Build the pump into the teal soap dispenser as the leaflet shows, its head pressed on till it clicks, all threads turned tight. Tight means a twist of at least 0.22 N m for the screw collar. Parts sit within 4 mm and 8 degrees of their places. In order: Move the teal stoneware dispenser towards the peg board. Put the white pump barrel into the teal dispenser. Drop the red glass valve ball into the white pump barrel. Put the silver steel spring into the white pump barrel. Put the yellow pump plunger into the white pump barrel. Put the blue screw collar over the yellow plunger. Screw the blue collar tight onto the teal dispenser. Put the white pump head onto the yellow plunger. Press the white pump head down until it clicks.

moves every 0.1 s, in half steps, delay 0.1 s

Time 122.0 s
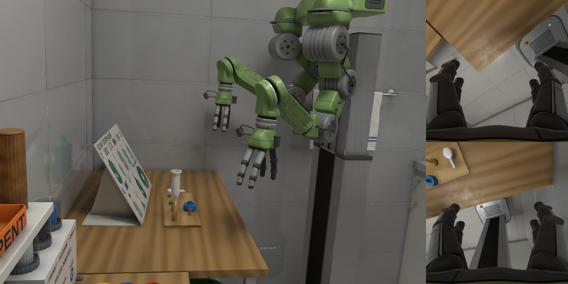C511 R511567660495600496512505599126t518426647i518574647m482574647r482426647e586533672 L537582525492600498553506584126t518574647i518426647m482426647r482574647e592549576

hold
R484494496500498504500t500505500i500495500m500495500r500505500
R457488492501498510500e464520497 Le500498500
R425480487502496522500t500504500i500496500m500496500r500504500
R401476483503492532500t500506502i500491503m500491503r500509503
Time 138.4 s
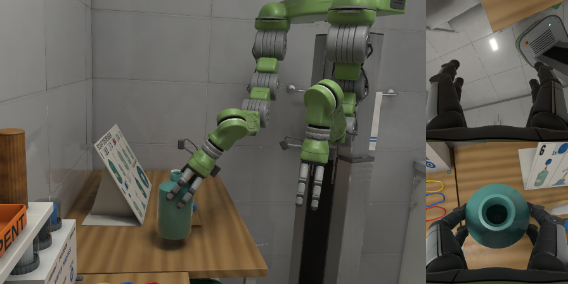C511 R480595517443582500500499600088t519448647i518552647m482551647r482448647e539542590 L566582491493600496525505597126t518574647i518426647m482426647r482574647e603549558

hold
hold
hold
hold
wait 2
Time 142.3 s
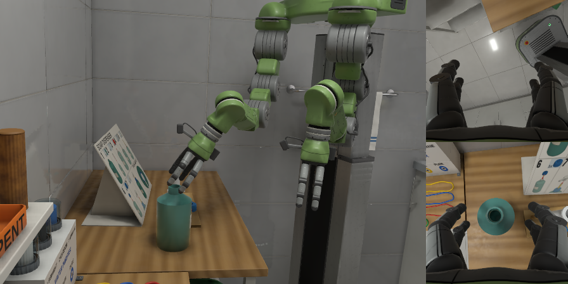C511 R479581520446584490487504599105t519440647i518561647m482561647r482439647e539543595 L566582491493600496525505597126t518574647i518426647m482426647r482574647e603549557

R481478614498420499500t500506500i500489500m500489500r500512500
R482498623502420510500t500504500i500489500m500489500r500512500
R482500618503430514500t500504500i500489500m500489500r500512500
R487500595503452512500t500506500i500488500m500489500r500512500
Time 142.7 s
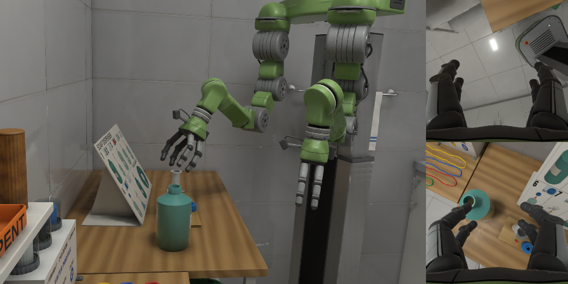C511 R476576542459583462437505578083t519449647i518547647m482547647r482454647e542552621 L566582492493600496525505597126t518574647i518426647m482426647r482574647e603549557

R491500566503476508500t500508500i500488500m500488500r500512500
R496500535503492503500t500509500i500488500m500488500r500510500
Rt500509500i500495500m500495500r500505500
Rt500510500i500496500m500496500r500503500
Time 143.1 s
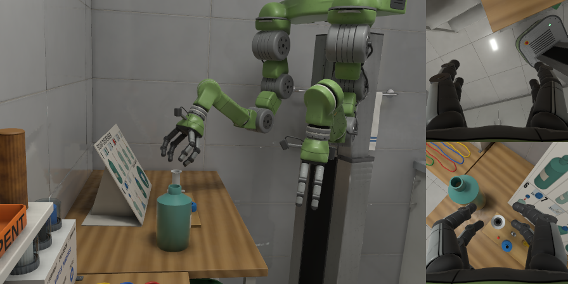C511 R474576554462582457425500566060t519458647i518534647m482534647r482467647e547554632 L566582492493600496525506597126t518574647i518426647m482426647r482574647e603549557

Rt500502499i500495499m500495499r500505499
Rt500510498i500481496m500481496r500518496
Rt500504500i500499500m500499500r500501500
Rt500509499i500492498m500492498r500508498
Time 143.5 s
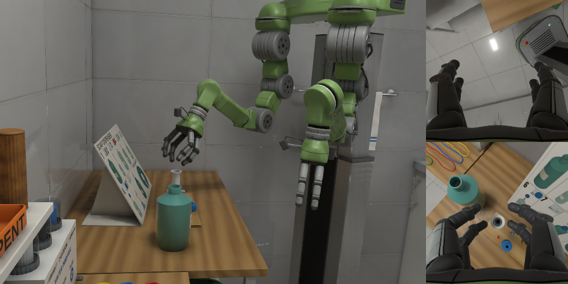C511 R474576553462582457425500566039t519468646i518523645m482523645r482477645e547554632 L566582492493600496525506597126t518574647i518426647m482426647r482574647e603549557

Rt500500501i500509502m500509502r500491502
hold
Rm500507501
Ri500503500
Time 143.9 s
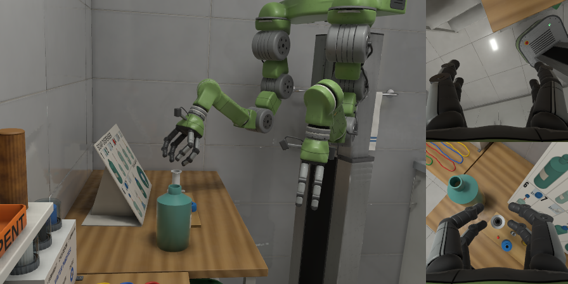C511 R474576553462582457425500566043t519470647i518529647m482529647r482471647e547554632 L566582492493600496525506597126t518574647i518426647m482426647r482574647e603549557

hold
hold
R502500501
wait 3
R499512502
R498528499
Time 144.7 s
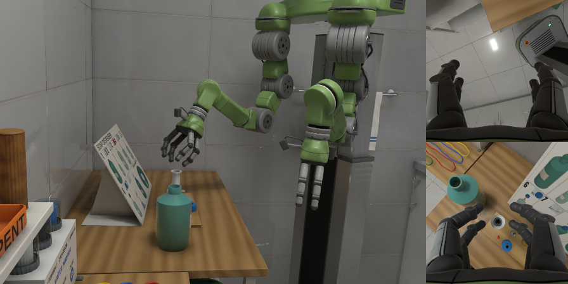C511 R474577553462582457425500566045t519469647i518531646m482531646r482469647e547554632 L566582492493600496525506597126t518574647i518426647m482426647r482574647e603549557

R498538499
R498540499t500503500i500497500m500498500r500503500
R500534500t500509500i500492500m500492500r500509500
R501526503t500512500i500488500m500488500r500512500
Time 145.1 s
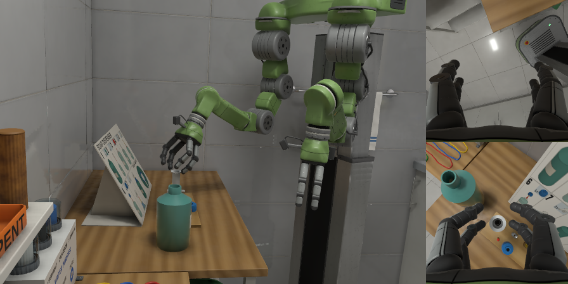C511 R473584553462582457425500567045t519470647i518530647m482530646r482470647e548555633 L566582492493600496525506597126t518574647i518426647m482426647r482574647e603549557

Rt500508500i500489500m500489500r500511500
R501504503t500504499i500494499m500495499r500506499
Rt500502500i500499500m500499500r500502500
Rt500502499i500498499m500497499r500504499
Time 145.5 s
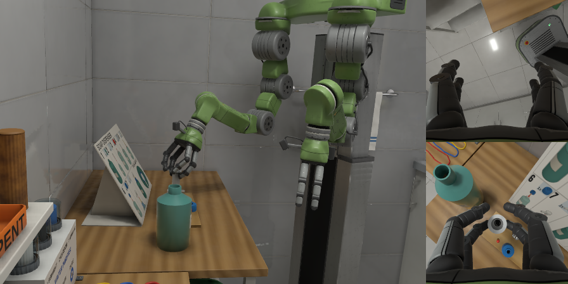C511 R473587553462582457425500566022t519481647i518519646m482520646r482481647e548556634 L566582492493600496525506597126t518574647i518426647m482426647r482574647e603549557

Rt500506498i500492497m500490497r500510497
R502498501t500510496i500485495m500484495r500516494
Rt500510496i500486495m500483494r500517493
Rt500506498
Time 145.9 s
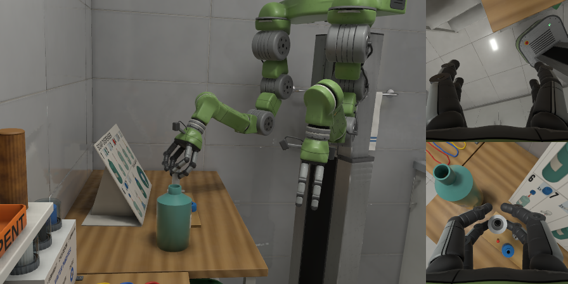C511 R473588553462582457425500567009t519487644i518512644m482518646r482483646e548556634 L566582492493600496525506597126t518574647i518426647m482426647r482574647e603549557

R501494503t500492504i500510505m500499501r500500501
R501476503i500512505
R501454503
R502426501m500497500r500502499
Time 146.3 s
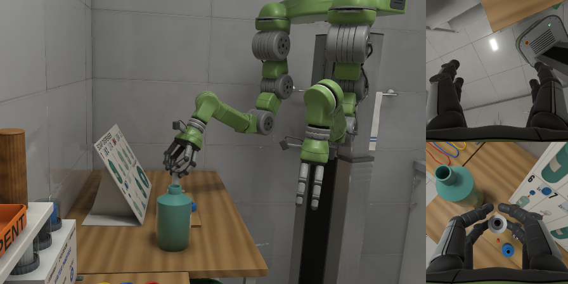C511 R473586553462582457425500567011t519485646i518512645m482519647r482481647e548556633 L566582492493600496525506597126t518574647i518426647m482426647r482574647e603549557

R503402499r500503499
R506386487500496500500m500496499
R513386471500492500500r500503499
R521398441500488500500r500504499
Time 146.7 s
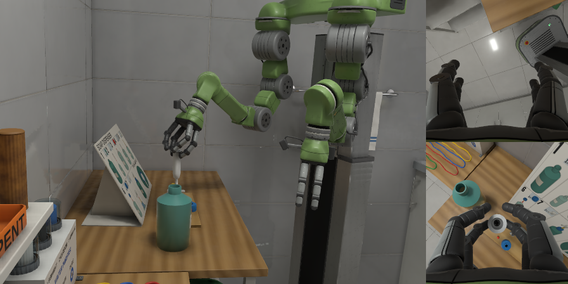C511 R474567552462582457425500566018t519483647i518517646m482519648r482481647e544551629 L566582492493600496525506597126t518574647i518426647m482426647r482574647e603549557

R530414419501486498500m500496498r500504498
R533422409500486500500m500495498
R534428412500488500500r500505498
R528440429498492499500
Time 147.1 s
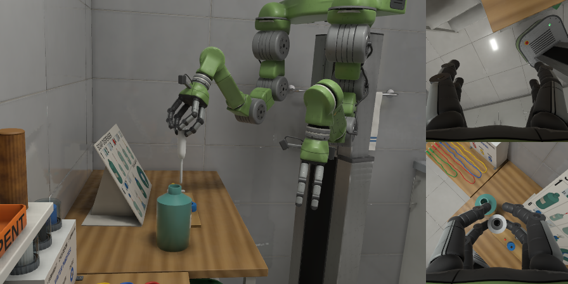C511 R479548537466582454419500559018t519483647i518517646m482518647r482481647e537542616 L566582492493600496525506597126t518574647i518426647m482426647r482574647e603549557

R521456450498494499500
R512476477r500506498
Rm500495498
Rm500494498r500507498
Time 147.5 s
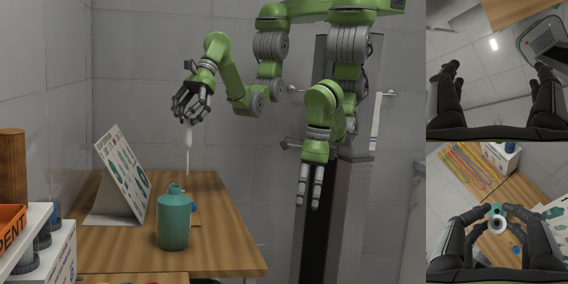C511 R483539525469582452417500555018t519483647i518517646m482518647r482481647e534535607 L566582491493600496525505597126t518574647i518426647m482426647r482574647e603549557

hold
hold
hold
Rr500507498
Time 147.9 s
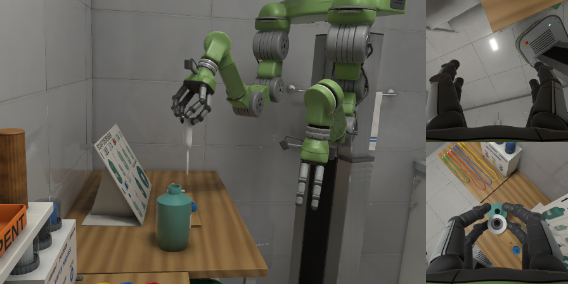C511 R483539525469582452416500555018t519483647i518517646m482518647r482482647e534535607 L566582492493600496525506597126t518574647i518426647m482426647r482574647e603549557

R501498503m500493498r500508498
hold
hold
Rr500508498
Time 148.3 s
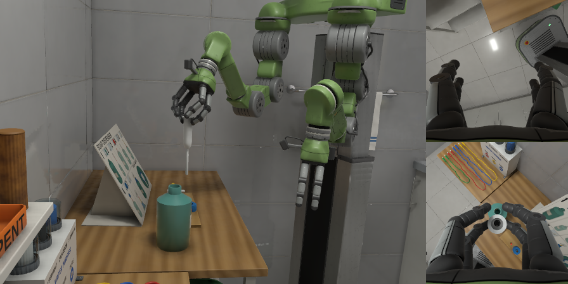C511 R483539525469582452416500555018t519483647i518517646m482518647r482482647e534535607 L566582492493600496525505597126t518574647i518426647m482426647r482574647e603549557

R495500491
R481504472503500503500m500492498r500509498
R471516457
R468536449505500504500
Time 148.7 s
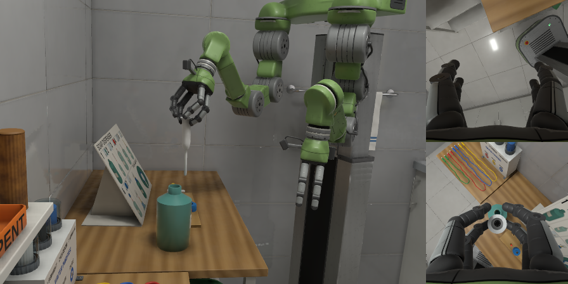C511 R481539522468582453416499555018t519483647i518517646m482518647r482482647e533534605 L566582492493600496525506597126t518574647i518426647m482426647r482574647e603549557

R475560461m500491498
R490582483r500509497
R500594500m500491497
R502590505
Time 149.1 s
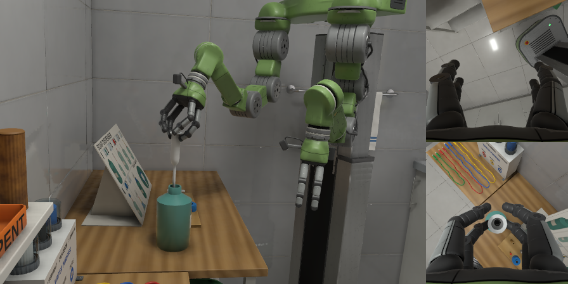C511 R476551514467583455417497555018t519483647i518517646m482518647r482482647e531536601 L566582491493600496525505597126t518574647i518426647m482426647r482574647e603549557

R502578505m500490497
R501566503m500490497r500509496
R502558501
R502554501m500490496r500510496
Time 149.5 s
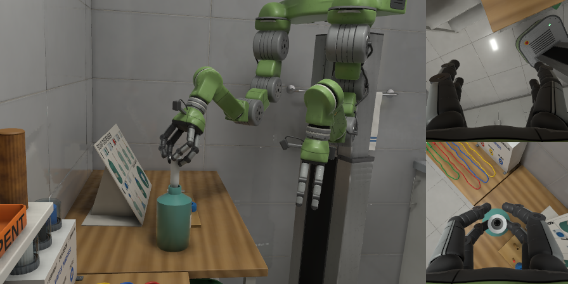C511 R476568514467583455417497555018t519483647i518517646m482518647r482482647e534544605 L566582492493600496525506597126t518574647i518426647m482426647r482574647e603549557

R501552503
R503550503
R502536505t500495500i500506500m500495497r500504497
R501518503t500489499i500511500m500502497r500497497
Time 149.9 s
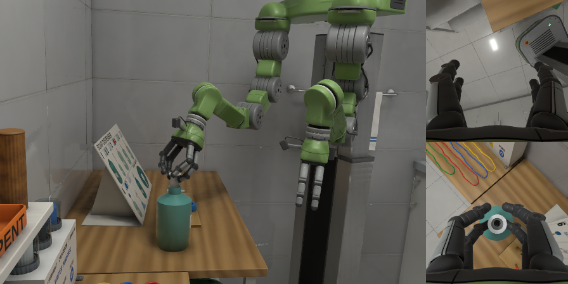C511 R476580514467583455417497555018t519483647i518517646m482518647r482482647e535547607 L566582491493600496525505597126t518574647i518426647m482426647r482574647e603549557

Rt500487500i500513500m500508498r500492498
Rm500510499r500490499
R501498503m500510501r500490501
Rm500507502r500494502
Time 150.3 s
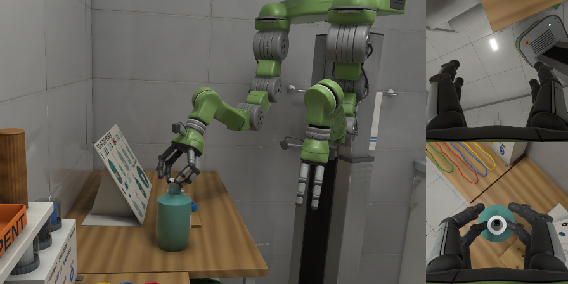C511 R476582514467583454417497555043t519470647i518529647m482524645r482476644e536548608 L566582492493600496525506597126t518574647i518426647m482426647r482574647e603549557

Rr500496502
hold
hold
hold
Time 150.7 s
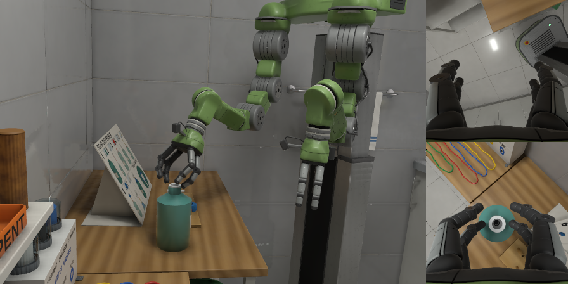C511 R476582514467583454417497555046t519469647i518531647m482531646r482469646e536548608 L566582492493600496525505597126t518574647i518426647m482426647r482574647e603549557

hold
hold
hold
hold
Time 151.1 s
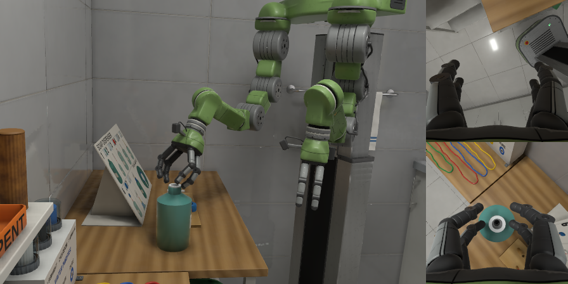C511 R476582514467583454417497555046t519469647i518531647m482531647r482469647e536548608 L566582492493600496525505597126t518574647i518426647m482426647r482574647e603549557

hold
hold
hold
hold
R501494503t500501500
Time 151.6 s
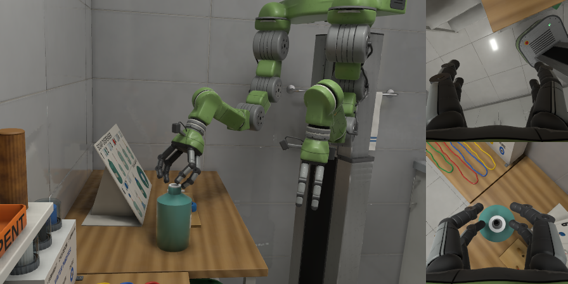C511 R476582514467583454417497555046t519469647i518531647m482531647r482469647e536548608 L566582492493600496525505597126t518574647i518426647m482426647r482574647e603549557

R502474505t500507500i500494500m500494500r500506500
R503458514503500497500t500512500i500488500m500488500r500512500
R507474549509500493500t500502500i500498500m500498500r500502500
R514508584513500490500t500501499i500497499m500497499r500503499
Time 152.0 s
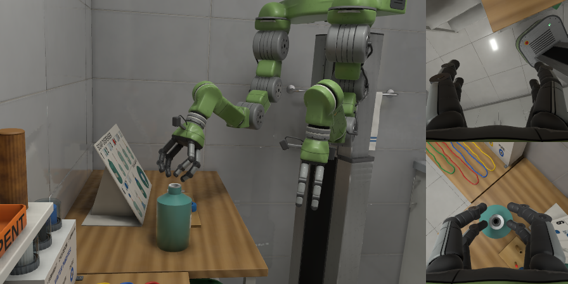C511 R477577516468584456416497555030t519477647i518524647m482524647r482476647e535547607 L566582491493600496525505597126t518574647i518426647m482426647r482574647e603549557

R518540606516498487500t500497499i500502499m500502499r500499499
R518556610520498485500t500496500i500504500m500504500r500497500
R518562610522498484500t500494501i500507501m500506501r500494501
R519562608522498484500t500502501i500498501m500498501r500502501
